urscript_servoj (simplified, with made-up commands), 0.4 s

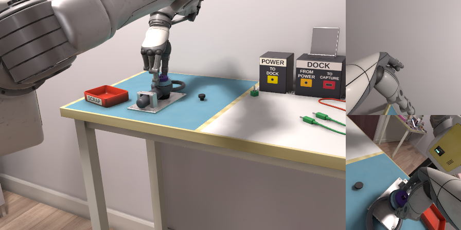R joints 104 11 -103 52 -46 107 22, 541 78 863, 0 1 -100, -85 -53 0, 32, tips 13 16 134, 15 81 135, 7 48 68, -11 46 60. L joints -11 43 73 126 -100 69 -90, 386 531 1107, 84 -54 4, -54 -83 17, 104, tips 9 10 133, 25 -112 135, 6 -113 135, -11 -113 131. Torso joints 567. Base. Camera -121 -846 1185, 56 75 -36, 78 -62 -7
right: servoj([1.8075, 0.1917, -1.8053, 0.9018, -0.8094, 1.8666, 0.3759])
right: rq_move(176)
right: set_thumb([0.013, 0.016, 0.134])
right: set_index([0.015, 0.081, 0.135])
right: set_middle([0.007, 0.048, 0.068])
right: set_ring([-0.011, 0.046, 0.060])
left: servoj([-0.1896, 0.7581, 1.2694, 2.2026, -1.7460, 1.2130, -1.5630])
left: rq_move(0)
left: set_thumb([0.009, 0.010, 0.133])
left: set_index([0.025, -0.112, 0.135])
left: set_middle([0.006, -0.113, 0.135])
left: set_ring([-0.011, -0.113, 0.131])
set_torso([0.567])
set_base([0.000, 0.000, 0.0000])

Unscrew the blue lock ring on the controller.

right: servoj([1.9533, 0.1645, -1.8386, 1.1154, -1.1630, 1.8087, -0.3081])
right: rq_move(214)
right: set_thumb([0.013, 0.046, 0.127])
right: set_index([0.020, 0.048, 0.125])
right: set_middle([0.007, 0.047, 0.068])
left: servoj([-0.1897, 0.7566, 1.2694, 2.2035, -1.7455, 1.2126, -1.5642])
set_base([0.000, 0.000, 0.0006])
